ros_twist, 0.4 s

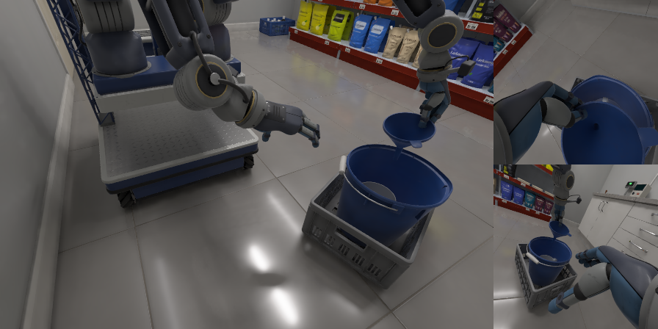R 678 133 466, -23 45 -86, 59 77 24, 81, tips 13 -11 103, 18 89 104, 3 89 106, -11 90 102. L 736 524 430, 17 -37 -91, -15 -93 35, 0, tips 13 -34 104, 20 -42 106, 3 -44 105, -9 -36 47. Camera 1003 -139 735, -67 36 -65, 45 89 3

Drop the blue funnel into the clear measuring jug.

right_twist: {linear: {x: 0.000, y: 0.001, z: 0.000}, angular: {x: 0.00, y: 0.00, z: 0.00}}
right_gripper: {position: 0.081}
right_thumb: {thumb_x: 0.000, thumb_y: 0.000, thumb_z: 0.000}
right_index: {index_x: 0.000, index_y: 0.000, index_z: 0.000}
right_middle: {middle_x: 0.000, middle_y: 0.000, middle_z: 0.000}
right_ring: {ring_x: 0.000, ring_y: 0.000, ring_z: 0.000}
left_twist: {linear: {x: 0.005, y: 0.075, z: 0.013}, angular: {x: 0.10, y: -0.16, z: -0.08}}
left_gripper: {position: 0.000}
left_thumb: {thumb_x: 0.000, thumb_y: -0.005, thumb_z: -0.003}
left_index: {index_x: 0.000, index_y: 0.000, index_z: -0.002}
left_middle: {middle_x: 0.001, middle_y: 0.003, middle_z: -0.005}
left_ring: {ring_x: 0.000, ring_y: 0.000, ring_z: 0.000}
